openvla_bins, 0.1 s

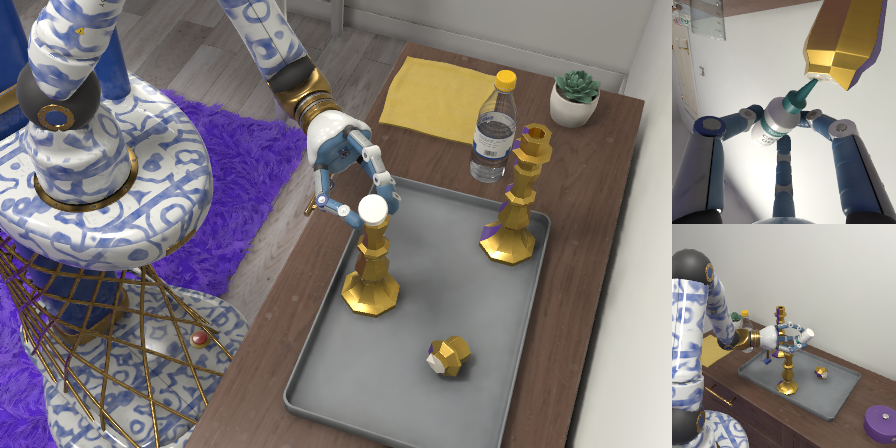R 54 -27 1016, 47 74 -48, 84 -54 -1, 35, tips 0 -35 148, 18 11 147, -19 11 148. Base. Camera 1835, 0 -63 -77

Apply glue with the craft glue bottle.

130 128 127 128 128 128 37 128 128 128 128 128 128 128 128 128 128 128 128
